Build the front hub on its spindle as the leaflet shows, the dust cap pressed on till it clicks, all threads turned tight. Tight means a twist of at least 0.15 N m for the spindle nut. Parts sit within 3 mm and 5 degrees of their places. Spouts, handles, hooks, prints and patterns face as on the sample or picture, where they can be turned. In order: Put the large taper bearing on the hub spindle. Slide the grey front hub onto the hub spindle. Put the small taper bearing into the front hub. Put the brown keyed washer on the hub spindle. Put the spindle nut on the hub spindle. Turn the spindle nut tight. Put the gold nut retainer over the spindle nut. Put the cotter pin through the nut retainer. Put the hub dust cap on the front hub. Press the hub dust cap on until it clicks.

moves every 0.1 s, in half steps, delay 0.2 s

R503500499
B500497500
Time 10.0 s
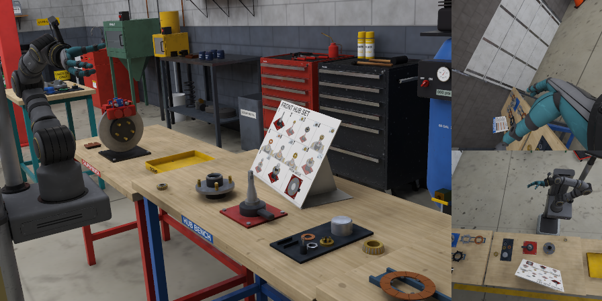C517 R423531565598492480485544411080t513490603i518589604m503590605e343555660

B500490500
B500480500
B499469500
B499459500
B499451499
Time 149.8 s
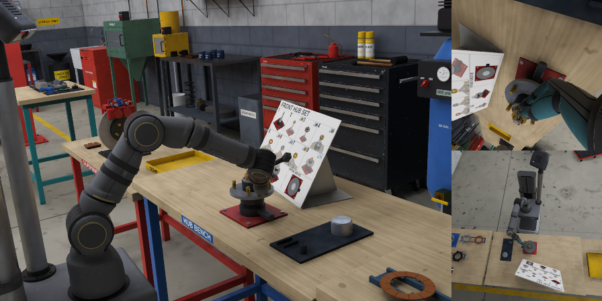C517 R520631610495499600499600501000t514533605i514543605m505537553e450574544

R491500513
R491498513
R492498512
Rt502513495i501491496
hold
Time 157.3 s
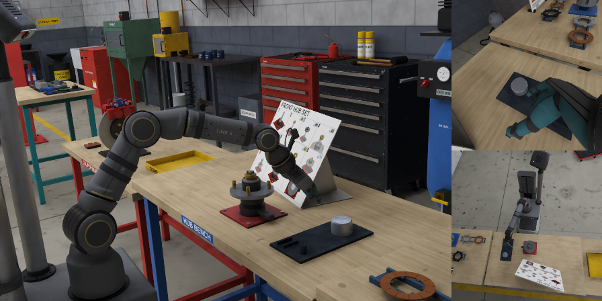C517 R552634580527571564553545428047t513499605i513580605m506537562e448575552

R541532467465504472500
R540538472465504472500
R542542477469502475500
R537542488479500481500
R527536499488500490500
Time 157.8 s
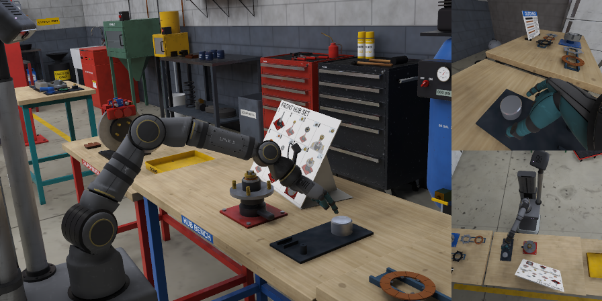C517 R561642572544579544558513420047t513499605i513580605m506537562e449581561

R515526503
hold
hold
hold
hold
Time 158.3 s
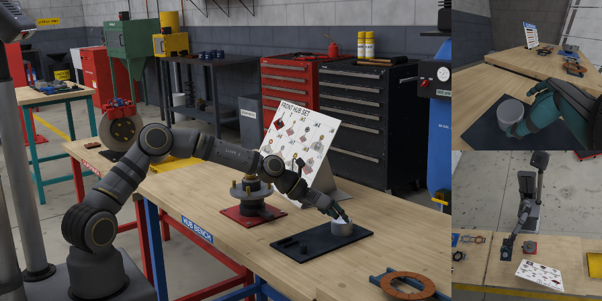C517 R567649571550579536558500419047t513499605i513580605m506537562e452588568

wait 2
R506508502
R513518506503502499500
R519528510
R521530512
R520526513
R517522511
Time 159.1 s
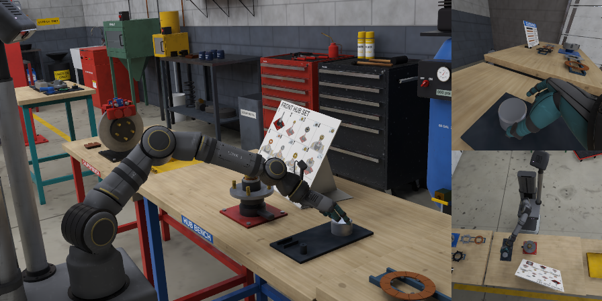C517 R569651572551578536558500418047t513499605i513580605m506537562e454591568

R510514507
hold
hold
Rt500502500i500497500
Rt500504500i500495500
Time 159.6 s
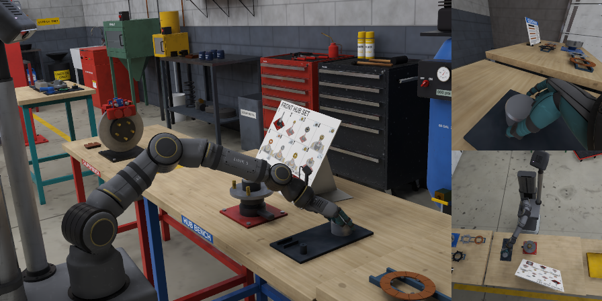C517 R572656574551578536558500418047t513499605i513580605m506537562e457595569

Rt500504500
Rt500504500i500495500
Rt500504500i500495500
Ri500495500
Rt500503500i500495500
Rt500501500i500498500
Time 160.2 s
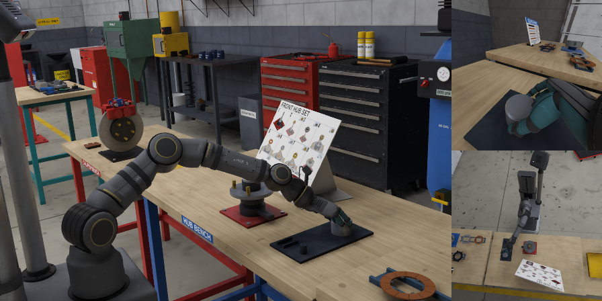C517 R572656574551578536558500418038t513504605i513573605m506537562e457595569

Rt500507500i500492500m500500498
Rt501514499i501486499m500500497
Rt501517499i501484498
Rt501518499i502483498m500500497
Rm500500497
Rt501518498
Ri501483498m500500497
hold
R500496500
R500478500m500500498
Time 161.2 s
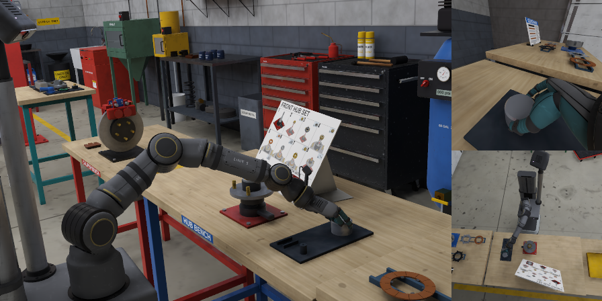C517 R572656574551578536558501418034t513506605i513570605m506537556e457595569

R495456504
R476430518500494500500
R455418535500490500500m500501499
R433414551500484500500
R418420563500482500500
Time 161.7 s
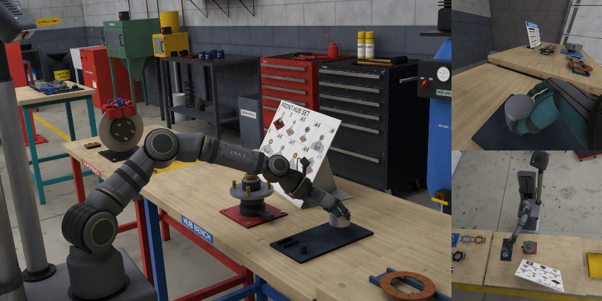C517 R570648576550578537559500419034t513506605i513570605m506537554e455592568

R409424569500480500500
R408426571499478502500
R408426571499478502500
R408426571499478502500
R408428571500478500500
